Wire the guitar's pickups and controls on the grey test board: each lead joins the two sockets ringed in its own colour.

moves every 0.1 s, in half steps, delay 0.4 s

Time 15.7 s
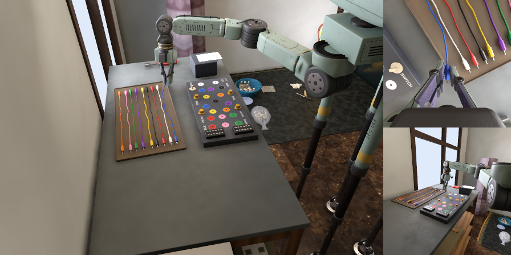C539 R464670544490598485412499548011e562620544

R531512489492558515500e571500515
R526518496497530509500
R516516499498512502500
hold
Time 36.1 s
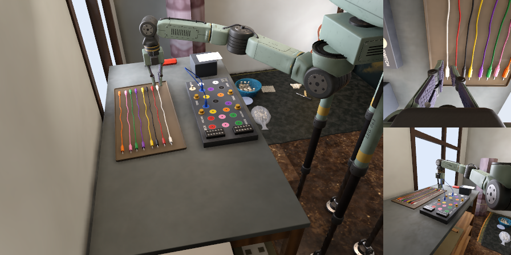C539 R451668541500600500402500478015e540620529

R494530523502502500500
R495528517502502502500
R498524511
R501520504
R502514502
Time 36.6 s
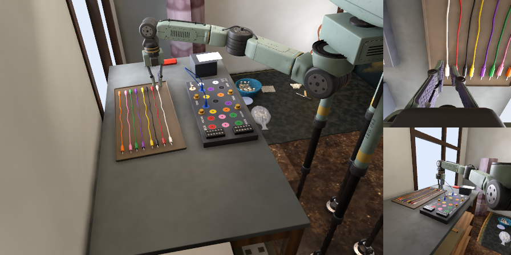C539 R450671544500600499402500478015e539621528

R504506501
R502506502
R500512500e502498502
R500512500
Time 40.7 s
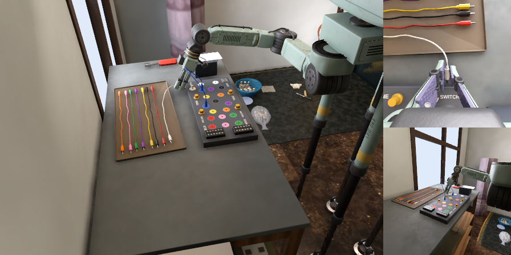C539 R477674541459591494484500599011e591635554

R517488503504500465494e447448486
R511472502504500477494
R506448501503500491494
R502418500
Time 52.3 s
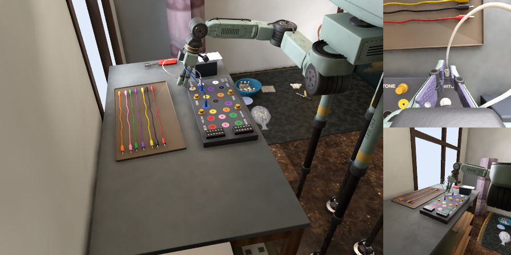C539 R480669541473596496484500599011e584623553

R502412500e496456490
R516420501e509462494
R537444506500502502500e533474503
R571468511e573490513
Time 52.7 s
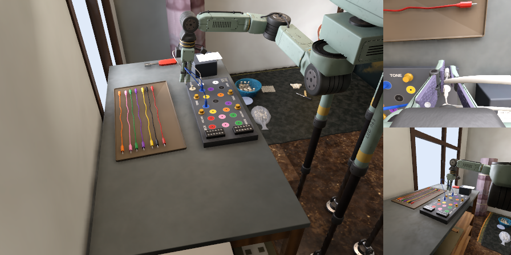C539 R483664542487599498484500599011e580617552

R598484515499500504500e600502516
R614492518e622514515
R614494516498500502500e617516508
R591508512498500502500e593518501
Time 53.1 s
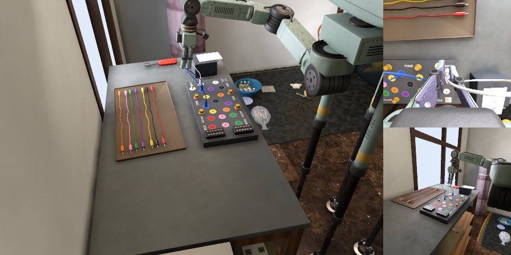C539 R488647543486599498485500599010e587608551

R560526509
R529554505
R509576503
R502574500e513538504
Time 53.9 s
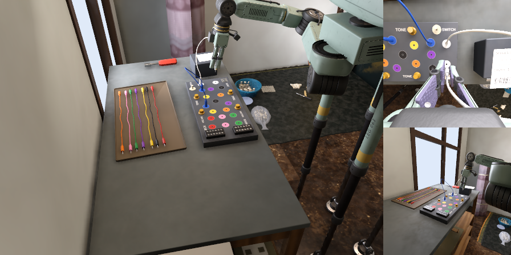C539 R516658547482598497485500599010e615619554

hold
hold
R498508498499500494500
R495514497498498490500
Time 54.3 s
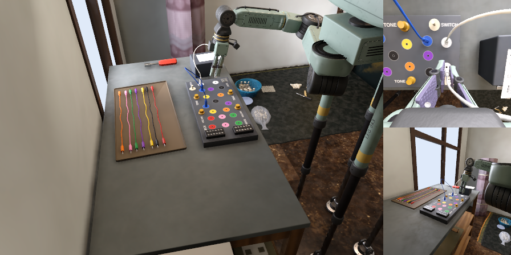C539 R516663547482598497485500599010e616621554

R496518499499498492500
R498518498499500496500
R500516500
R500516500
R500520500
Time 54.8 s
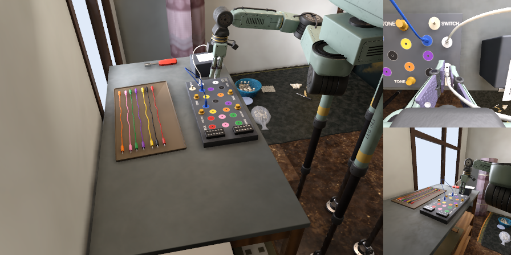C539 R516665547487599496484501599010e612621554

R500522500
R500524500
R500528500
R500526500
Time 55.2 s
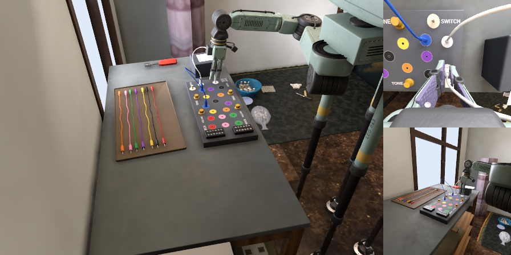C539 R516668547488599496484502599010e612622555

hold
hold
R500516500498500498510
R500512500498500498505
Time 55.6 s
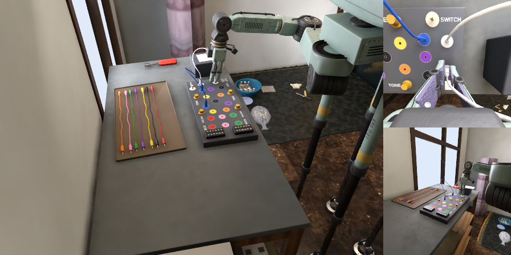C539 R516669547487599497484501599010e612623555

R500508500
R502492500e504490499
R514474502503500493500e502470498
R527458504504500487500e499458496
R533432505506500485500e499450494
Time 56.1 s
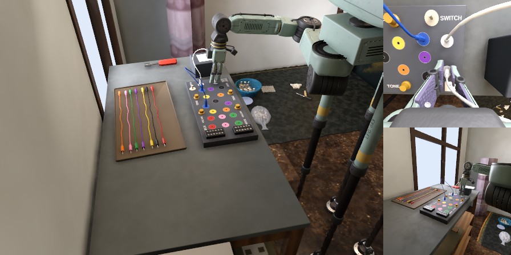C539 R516671547488599496484502599015e612624555

R533414505505500483500e494436491
R521418503e492446491
R508438501e496448488
R502466500
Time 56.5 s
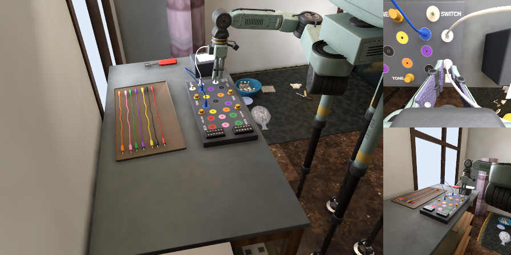C539 R520662547495600498484501599015e613616554

R500488500
hold
hold
hold
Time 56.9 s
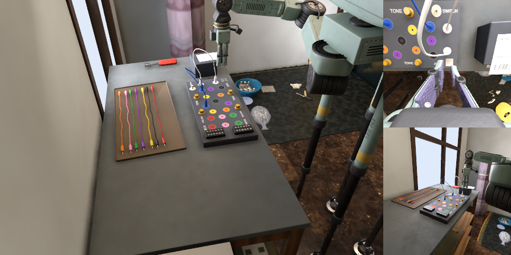C539 R523649548500600500484500599015e612606552

hold
hold
hold
hold
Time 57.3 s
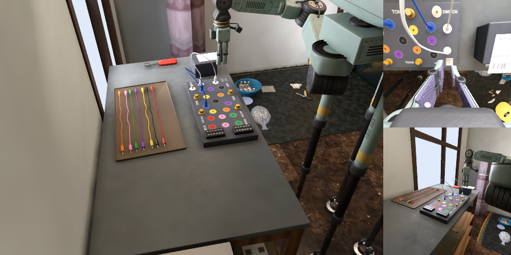C539 R523649548500600500484500599015e612606552

R500496500
R500476500
R500448500
R500412500e490456487
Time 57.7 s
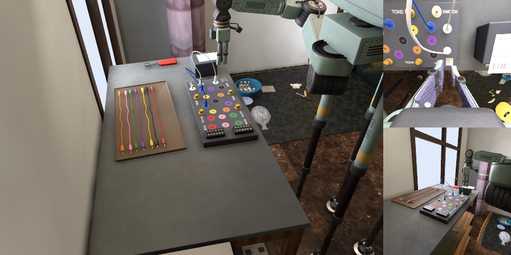C539 R523649548500600500484500599015e612606552

R497390496500502500500e481440481
R484398478500508500500e467448483
R469424456500516500500e450468490
R448460429500530498500e434484494
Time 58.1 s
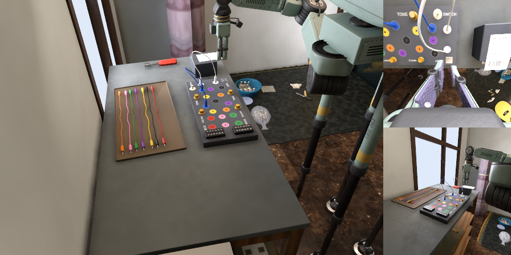C539 R523641548499600500485500599015e611604551

R431484402500540498500e414492494
R419498387500546500500e405494489
R416502382500548500500e396496482
R416502380500550500500e390496473
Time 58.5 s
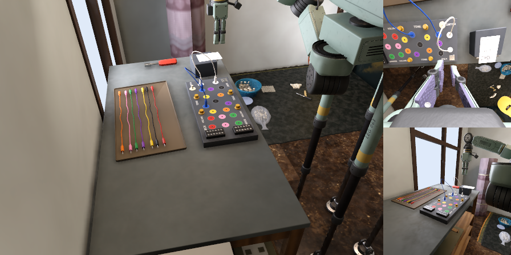C539 R517621539500600500497500600015e601593548

R416502382500548500500e395494464
R416500380500548502500e397486452
R416502380500550502500e398488444
R421520387498550502500e408494442
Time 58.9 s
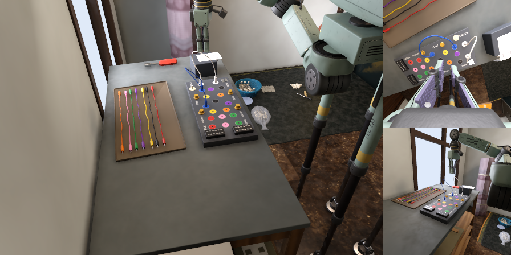C539 R500621514500600500531500595015e579592544

R422542391498552502500e415498441
R432576408500552502500e430512453
R445602424500550502500e442528469
R451620433498550502500e447538474
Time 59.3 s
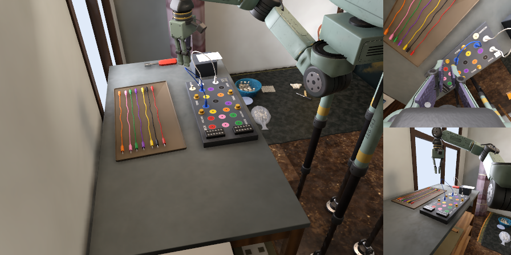C539 R483622489500600500562500578015e557589532

R453624437498550502500e449540472
R456618440498546502500e451544469
R461610446498542502500e452546469
R474586466498528502500e469536481
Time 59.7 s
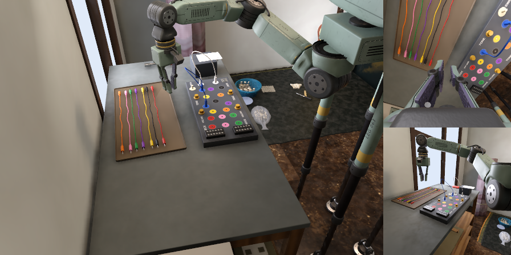C539 R472639473500600501584499554015e546592524

R487564484498516502500
R495534497
R498512502500502500500
R500502502
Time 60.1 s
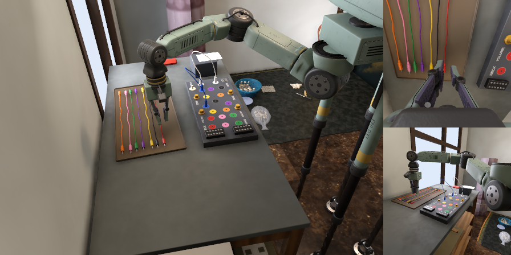C539 R463664460500600501597500524015e533602516

hold
hold
hold
R503512491
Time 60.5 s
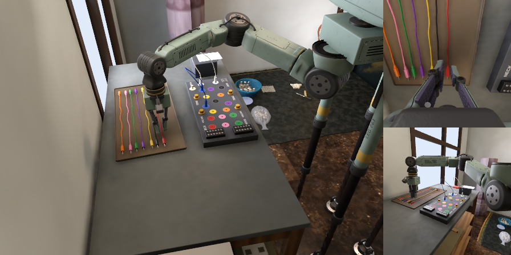C539 R462668460500600500598500521015e533604516

R505524483
R508534476
R509536478
R504532487
R501528496
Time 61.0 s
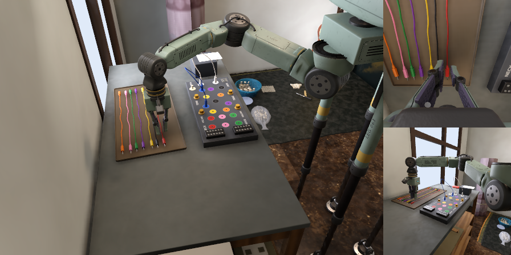C539 R463670459500600500598500521015e533605516

R500518500
hold
hold
R500504502500500500495
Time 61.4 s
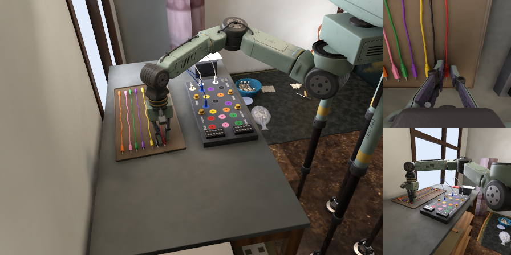C539 R464677455500600500598500521015e531608515

hold
R500504502500500500495
hold
R498500500
R498484500e504486499
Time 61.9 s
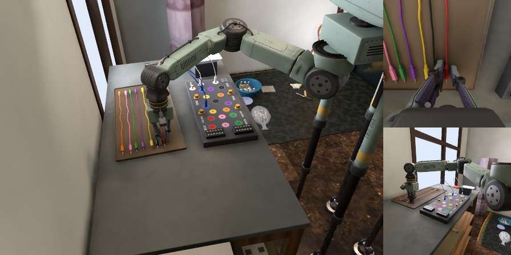C539 R464678455500600500598500521015e531609515

R498466500e506476497
R500456502
R500460502
R500476500500500500497
hold
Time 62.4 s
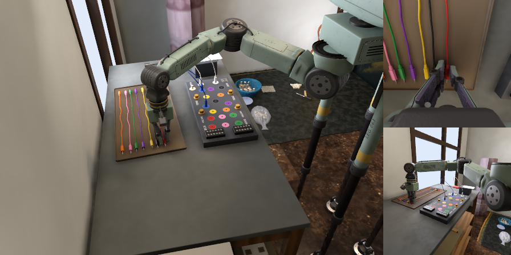C539 R464677455500600500598500521011e531608515

hold
hold
R500500500
hold
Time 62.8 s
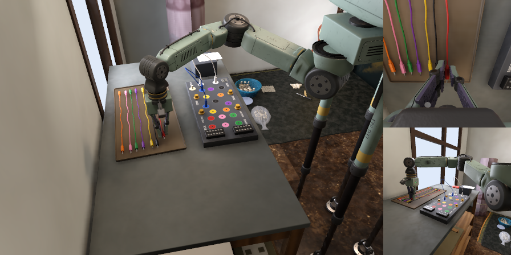C539 R464669455500600500598500521011e532605515

hold
R509500503504482501500
R517502505509464503500
R530504509515440508500e516482514
R540504512520420511500e526478524
R549504514521408517500e539480538
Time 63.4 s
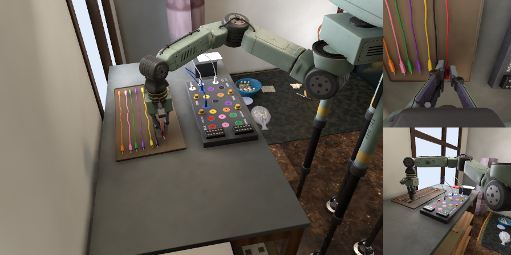C539 R464669455500600500598500522010e532605515

R551504514519406519500e551486551
R551506516516406522500e565492563
R549504516510408525500e576502569
R548506519506410523500e587516577
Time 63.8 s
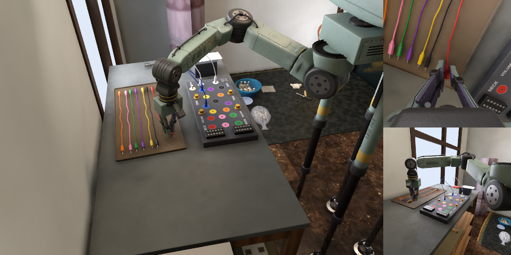C539 R471670457490599510576501565010e535602518

R543506517503422522500e588524571
R536514510500448514500
R527518506499474506500
R519514505500490502500
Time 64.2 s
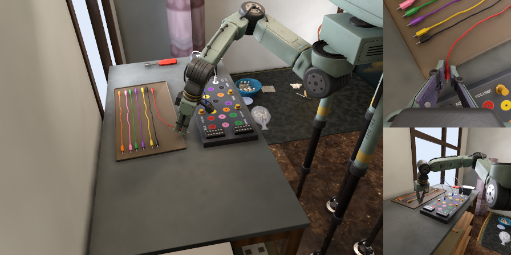C539 R482671461467594505517501598010e548600531

R515504504500496500500
R511490502499500496500
R511482502500500490500
R515478504505500479500
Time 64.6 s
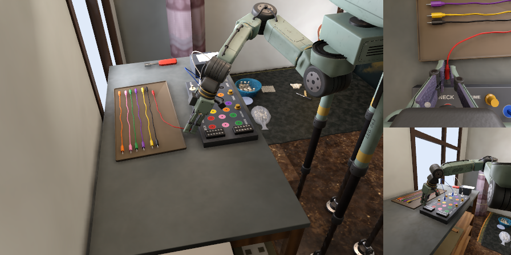C539 R489674463458591493484500599010e562605542

R515480504505502471508
R514490502506502465500
R514492502506500465490e465482473
R510478500502500477500
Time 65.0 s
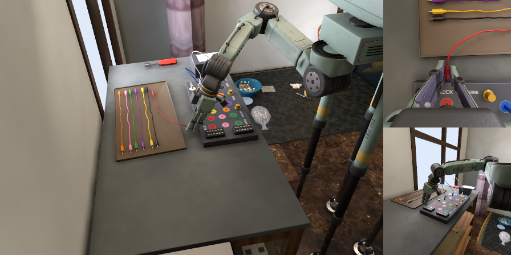C539 R491671464465593494483500599011e563603542

R504456499501500492500e493500497
R502432500e498506502
R506422501
R521440505500500502500
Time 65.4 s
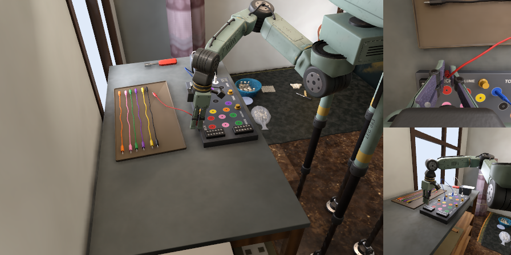C539 R494668464486599497484500599011e557600537

R535468506
R550510510499500504500
R556540511499500506500e549514531
R542550507
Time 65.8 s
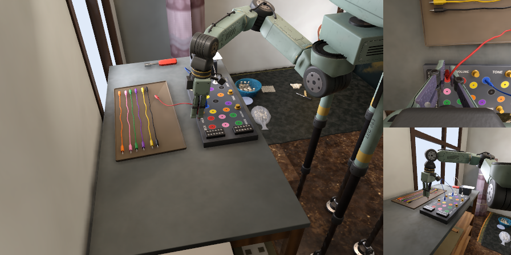C539 R496654464486599497484500599010e559599538

R521544503
R506526501
R502508500500500500500
hold
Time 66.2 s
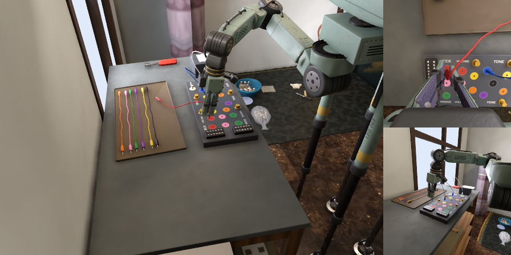C539 R506658466482598497483500599010e566600542

hold
hold
R498508498501500496500
R496516499503500491500
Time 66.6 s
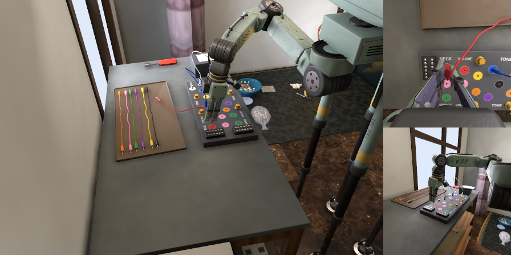C539 R507663466482598497483500599010e568603544

R496520499
R498518500502500498500
R500518500
R500516500
R500518500
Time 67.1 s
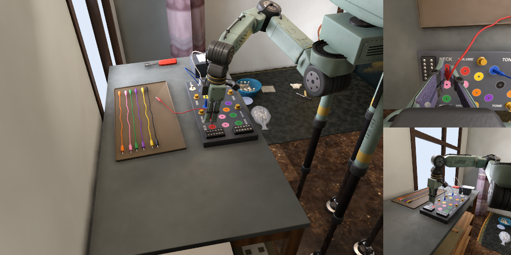C539 R507665466486599498483500599010e566603543

R500520500
R500522500e498502498
R498524500
R498520500
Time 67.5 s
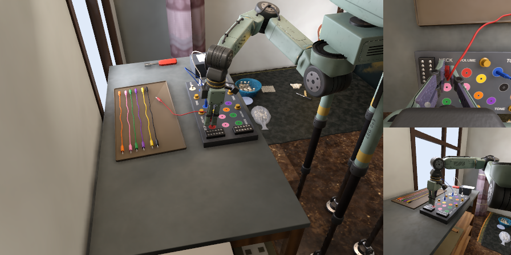C539 R507668466486599498483499599010e564604543

hold
hold
R500514502500500500510
R498510502500500500505
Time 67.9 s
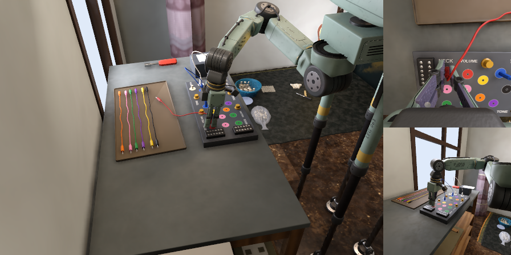C539 R507670466486599498483499599010e564605543

R498504500
R500488500
R502470500
R500450500
R500418500e511462492
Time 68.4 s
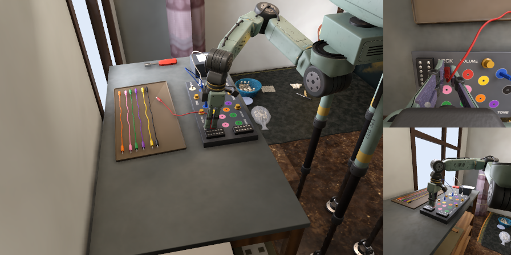C539 R507671466487599499483499599015e564605543

R500390500e508460489
R500374500e494480489
R498370500
R496376503500498498500
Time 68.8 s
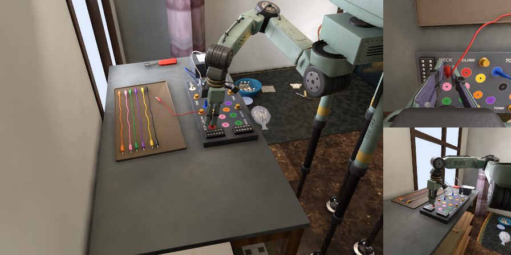C539 R507665466486599498483499599015e565603543

R491388509500492498500
R474418526500476498500e492486489
R453454548502460498500e493498495
R431480572503440495500e482520499
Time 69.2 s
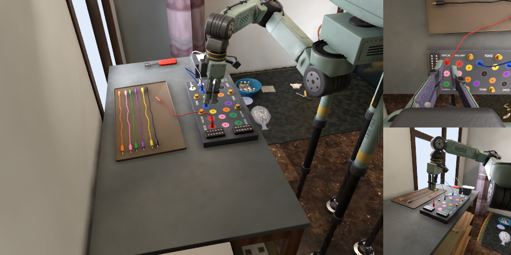C539 R506640466486599498484499599015e565597540

R417494588503426495500e465540499
R406502598503416495500e456542493
R406512598506414497500e461518484
R413534589506414499500e471502482
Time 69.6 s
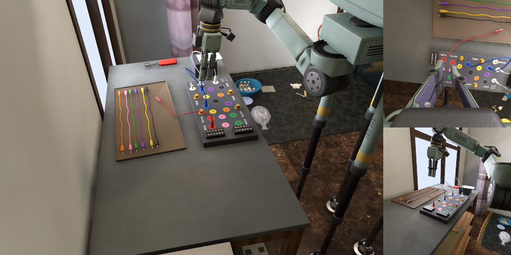C539 R499621473488599496463500593015e563594538

R424560579506412499500e475502486
R434590569508412501500e479520493
R443610560509412503500e476544500
R449618551507416503500e474562502
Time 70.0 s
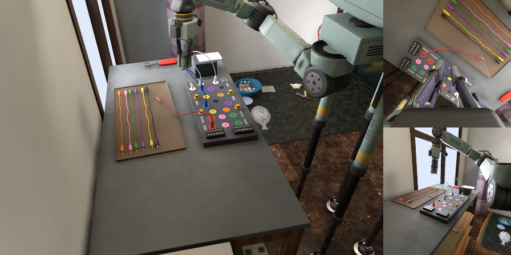C539 R483622491495600492421501561015e556600536

R451620550507416503500e478562502
R457610545507424503500e482554499
R463592536507436503500e483546497
R476572524505458503500e490540500
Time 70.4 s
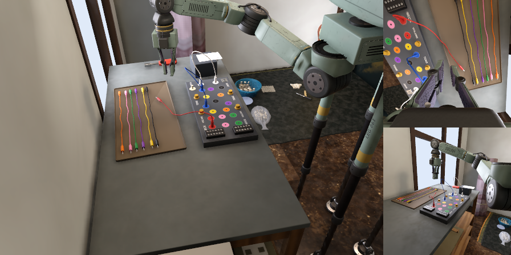C539 R467641507501600496400500494015e549607534

R488556512503478504500e499528504
R496530503
hold
hold
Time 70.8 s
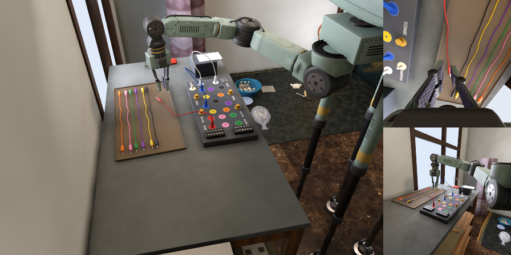C539 R459661515501600499413501450015e546615534

hold
hold
R493512507
R488526514
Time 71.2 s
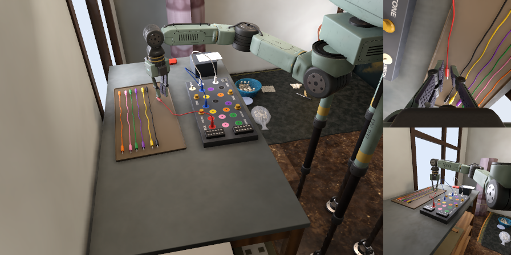C539 R458668517500600500419500442015e546619534

R486536516
R488536516
R494532511
R499528504
R500516500
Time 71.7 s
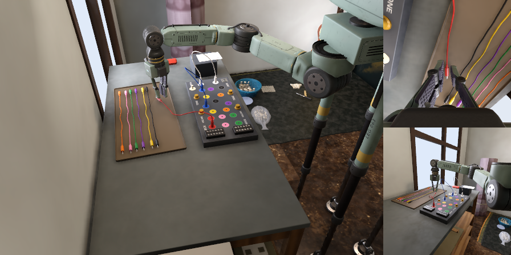C539 R457670518500600500419500442015e545621534

hold
R500502500
R500502500500500500495
hold
